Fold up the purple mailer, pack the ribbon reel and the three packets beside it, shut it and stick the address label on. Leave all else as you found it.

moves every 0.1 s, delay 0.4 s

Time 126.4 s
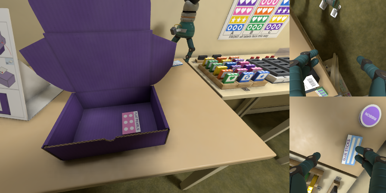C542 R546553387499600498448501586082t500450646i512549646m488549647e589473327 L403526216500600498469498405090t500554646i512447646m488446646e393462143 E458542

hold
hold
R500501500t500504500i500496500m500497500
R499503501500499499500t500511500i500489500m500489500
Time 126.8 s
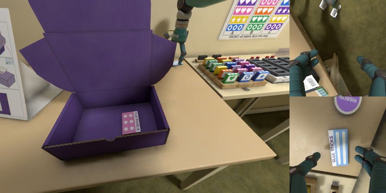C542 R545560395500600499465501594082t500450646i512549646m488549647e576481330 L403526216500600498469498405090t500554646i512447646m488446646e393462143 E458542

R499505501t500504500i500497500m500498500
R499505501500499500500i500497501m500498500
R499505501t500500499i500495500m500495499
R499506500501499500500t500501500i500495500m500495500
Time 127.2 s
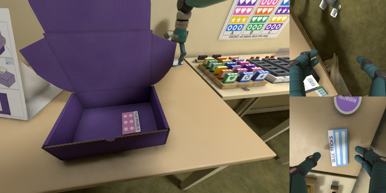C542 R545560395500600500464500593079t500452646i512547646m488548647e576481330 L403526216500600498469498405090t500554646i512447646m488446646e393462143 E458542

R499506500t500504500i500495500m500495500
R500505500t500505500i500498500m500497500
R500505500t500504500i500497500
R500506500i500499500m500499500
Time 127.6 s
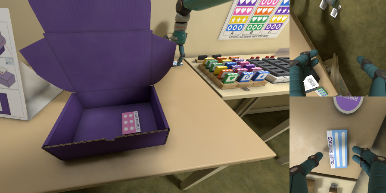C542 R544562395500600500463501593070t500455646i512542647m488543647e574483330 L403526216500600498469498405090t500554646i512447646m488446646e393462143 E458542

R500506500
R500506500i500501500
R500500500t500501500
hold
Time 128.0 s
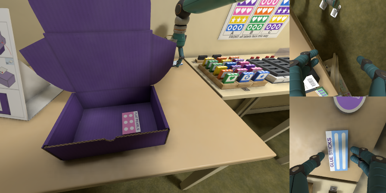C542 R544565395501600500462500593060t500461646i512537647m488538647e573484330 L403526216500600498469498405090t500554646i512447646m488446646e393462143 E458542

Ri500501500
hold
hold
hold
